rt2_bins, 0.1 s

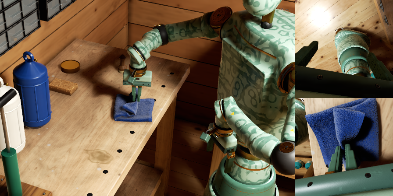R 420 -265 62, 1 0 -100, 90 -44 1, 9. L 294 171 60, 0 0 -100, 0 -100 0, 110. Camera 1058 1177 1152, -35 -74 -57, -91 40 4

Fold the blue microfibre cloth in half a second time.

0 126 130 124 128 128 128 241 128 128 128 128 128 128 0
